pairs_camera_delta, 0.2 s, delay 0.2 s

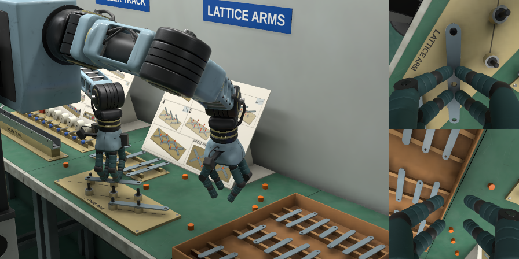R 70 137 1251, 5 89 44, -90 -15 41, 24, tips 18 -20 131, 19 20 131, -19 20 131, -19 -20 131. L -222 124 1478, -1 95 32, 22 -31 92, 1, tips 19 8 129, 19 -9 129, -19 -9 130, -19 9 129. Base. Camera 662, 1 -95 -32

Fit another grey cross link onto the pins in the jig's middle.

R: position x=+0 y=+0 z=+0 grip=+1 thumb thumb_x=+0 thumb_y=+0 thumb_z=+0 index index_x=+0 index_y=+0 index_z=+0 middle middle_x=+0 middle_y=+0 middle_z=+0 ring ring_x=+0 ring_y=+0 ring_z=+0 | L: position x=+0 y=+2 z=-3 rotation rx=-0.3 ry=+0.5 rz=+0.1 grip=-1 thumb thumb_x=+0 thumb_y=-16 thumb_z=-8 index index_x=+0 index_y=+24 index_z=-14 middle middle_x=+0 middle_y=+25 middle_z=-15 ring ring_x=+0 ring_y=-24 ring_z=-15 | base forward=+0 left=+0 turn_left=+0.0
